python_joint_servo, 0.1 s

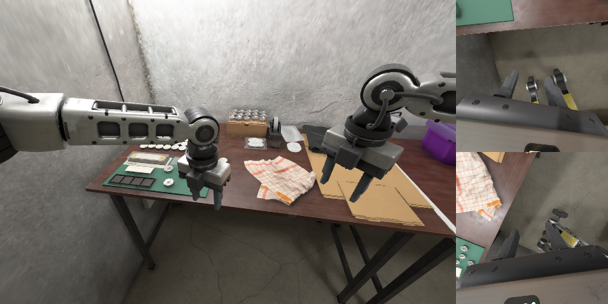R joints 111 64 -103 115 -80 91 -71, 389 -274 966, 0 0 -100, -86 -52 0, 54. L joints 99 14 -107 88 99 -76 40, 449 16 886, 1 0 -100, -53 -85 -1, 54. Torso joints 366. Base. Head -5 35. Camera 128 -8 1256, 82 -8 -57, -9 -100 0
right.servo_j([1.929, 1.119, -1.806, 2.010, -1.393, 1.590, -1.240])
right.gripper.move(0.054)
left.servo_j([1.730, 0.244, -1.859, 1.538, 1.732, -1.331, 0.697])
left.gripper.move(0.054)
torso.move(0.366)
base.move(0.000, 0.000, 0.000)
head.move(-0.093, 0.611)

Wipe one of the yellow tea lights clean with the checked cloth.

right.servo_j([1.928, 1.116, -1.806, 2.006, -1.393, 1.590, -1.244])
left.servo_j([1.729, 0.243, -1.859, 1.533, 1.733, -1.332, 0.694])
base.move(0.002, 0.000, -0.003)
